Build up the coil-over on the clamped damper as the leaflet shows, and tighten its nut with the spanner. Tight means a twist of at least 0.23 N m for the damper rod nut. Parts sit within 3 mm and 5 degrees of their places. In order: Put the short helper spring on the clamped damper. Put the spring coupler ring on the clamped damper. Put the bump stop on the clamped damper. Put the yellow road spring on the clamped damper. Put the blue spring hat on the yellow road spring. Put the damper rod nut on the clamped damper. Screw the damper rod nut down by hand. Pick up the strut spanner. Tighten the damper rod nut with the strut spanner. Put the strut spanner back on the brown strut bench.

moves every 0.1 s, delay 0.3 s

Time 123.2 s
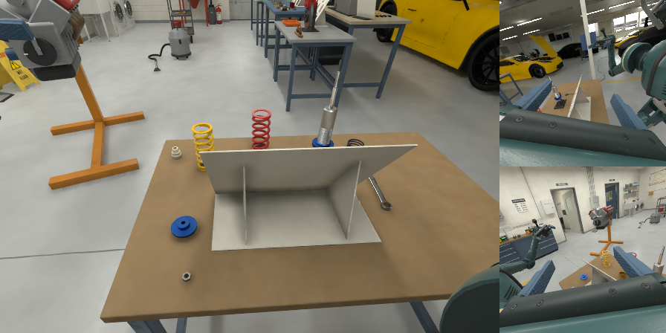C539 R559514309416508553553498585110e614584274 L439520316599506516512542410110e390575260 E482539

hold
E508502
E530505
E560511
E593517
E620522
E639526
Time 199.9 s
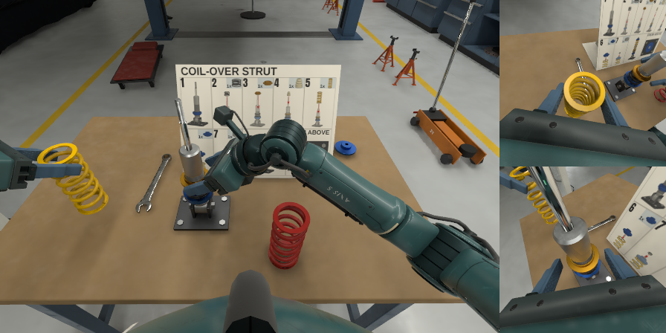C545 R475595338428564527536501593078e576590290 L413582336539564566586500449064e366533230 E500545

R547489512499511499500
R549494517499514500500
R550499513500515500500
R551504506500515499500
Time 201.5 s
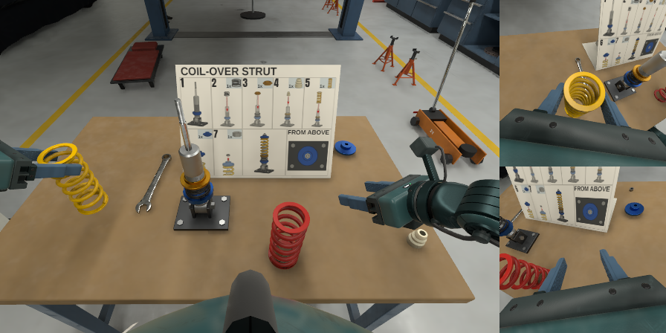C545 R557600329466567567590501545062e630566240 L413582336539564566586500449064e366533230 E500545

R514505494499504500500
R513506495499504500500e503482496
R515506495500505500500e500500486
R527509491500508500500e493527461
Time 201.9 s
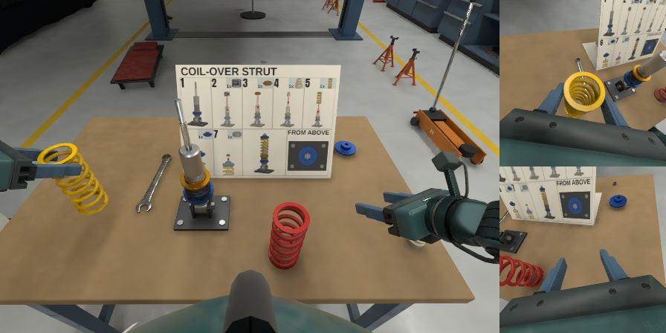C545 R566603325473567569593501536062e634551235 L413582336539564566586500449064e366533230 E500545

R541514487500512499500e485541444
R548515485500514499500e476543441
R547515485499514499500e471540447
R538513487499512499500e473531462
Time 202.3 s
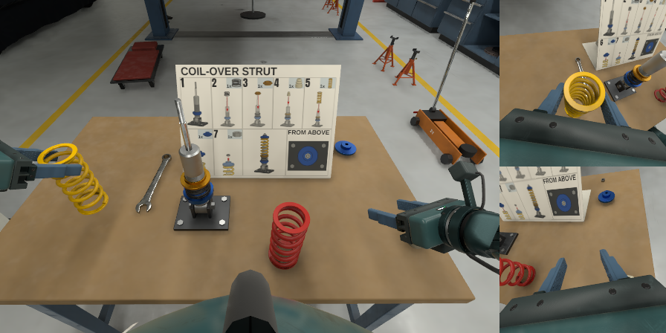C545 R576606322480567571596501527062e631559221 L413582336539564566586500449064e366533230 E500545

R528510490500509499500e478522475
R515506495e487512487
R505502498500502500500
hold
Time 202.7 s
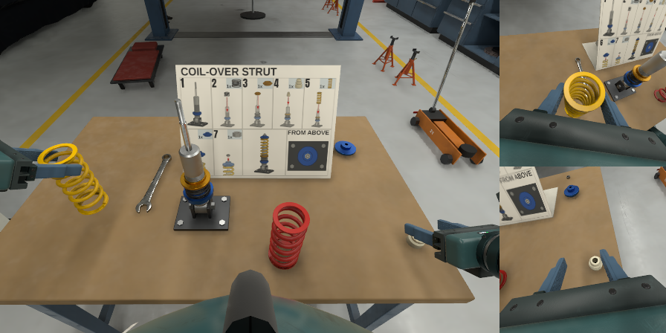C545 R592612316493568573600500510062e622571205 L413582336539564566586500449064e366533230 E500545

hold
hold
hold
hold
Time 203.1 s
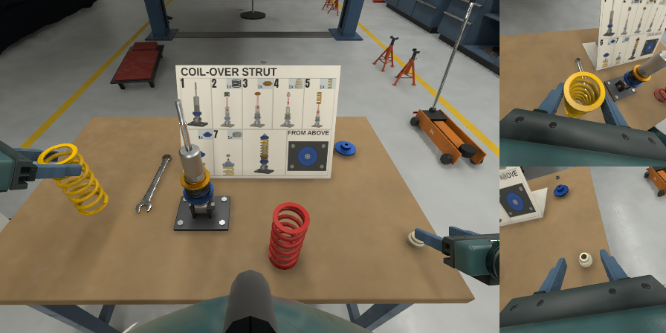C545 R596614314496568573600500505062e618574202 L413582336539564566586500449064e366533230 E500545

R499500501
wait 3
R500510504
R499521508
R500525509
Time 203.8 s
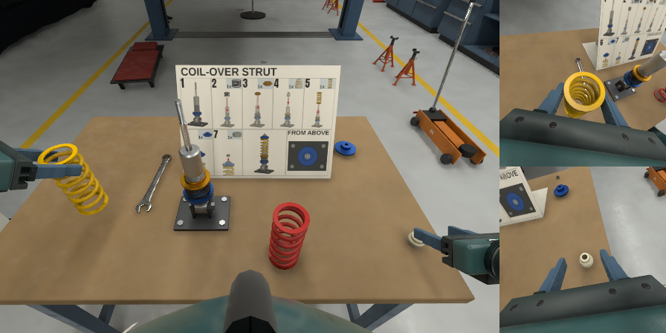C545 R596614315496568573600500505062e618574202 L413582336539564566586500449064e366533230 E500545

R500524508e499509509
R500521507e500507508
R500515505e498507506
R500508502e498505502
